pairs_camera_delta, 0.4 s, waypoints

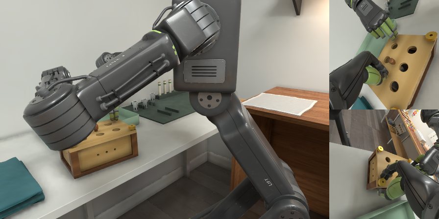R -199 23 947, 3 95 32, 19 31 -93, 31, tips 15 24 124, 24 70 125, 7 70 125, -10 39 64, -21 39 59. L -275 71 813, 3 95 32, 5 32 -95, 0, tips 12 -43 123, 18 -50 125, 4 -48 124, -10 -43 56, -22 -41 51. Base. Camera 1192, -3 -95 -31

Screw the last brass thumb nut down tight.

R: position x=-1 y=+0 z=-1 rotation rx=-1.5 ry=-46.3 rz=-15.5 grip=-5 thumb thumb_x=+0 thumb_y=+3 thumb_z=+0 index index_x=+0 index_y=-3 index_z=+0 middle middle_x=+0 middle_y=-3 middle_z=+0 ring ring_x=+0 ring_y=+1 ring_z=+1 little little_x=+0 little_y=+0 little_z=+1 | L: position x=+0 y=+6 z=+0 rotation rx=-0.3 ry=+0.0 rz=-0.1 thumb thumb_x=+6 thumb_y=-25 thumb_z=-12 index index_x=+2 index_y=+13 index_z=-5 middle middle_x=+1 middle_y=+10 middle_z=-6 ring ring_x=+0 ring_y=+0 ring_z=+0 little little_x=+0 little_y=+0 little_z=+0 | base forward=+0 left=+0 turn_left=+0.0
